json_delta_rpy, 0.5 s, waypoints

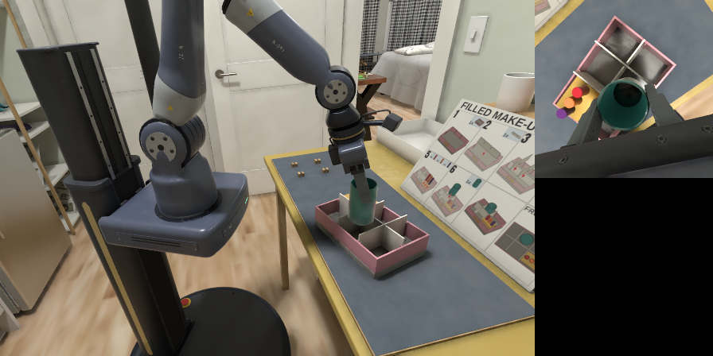R 469 31 948, 31 2 -95, 8 -100 1, 55. Base. Camera 426 -532 1278, -25 84 -48, 97 25 -7

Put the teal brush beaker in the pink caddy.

{"arm": {"position": {"x": 1.7, "y": -1.7, "z": -18.2}, "rotation": {"roll": 0.0, "pitch": -0.4, "yaw": -0.5}, "grip": 0.41}, "base": {"forward": 0.4, "left": -0.2, "turn_left": 0.0}}
